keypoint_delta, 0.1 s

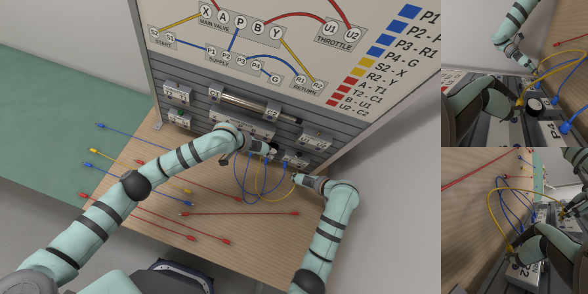R 384 723 297, 22 82 53, -94 5 33, 2, tips 12 30 104, 13 52 106, 6 38 54. L 217 618 356, 38 79 48, -92 24 32, 3, tips 14 -29 105, 13 -50 106, 5 -38 54. Base. Camera 809, 9 86 50, 99 -11 0

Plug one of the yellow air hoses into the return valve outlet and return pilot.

R502496504495503500503502496t501508498i501493498m500500500 L496498505512498496504500497t501492498i501508498m500500500 B500500500
